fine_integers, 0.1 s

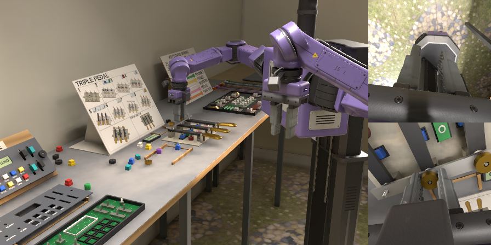R 404 -374 67, 0 0 -100, 74 67 0, 25. L 309 441 264, 0 0 -100, 61 -79 0, 27. Base. Camera 736 1379 597, -19 -94 -30, -98 20 0
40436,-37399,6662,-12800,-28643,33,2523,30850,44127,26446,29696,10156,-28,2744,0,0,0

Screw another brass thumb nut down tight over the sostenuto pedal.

40429,-37426,6657,-17431,-26081,22,1389,30848,44117,26453,29697,10156,-28,2745,-1,1,1
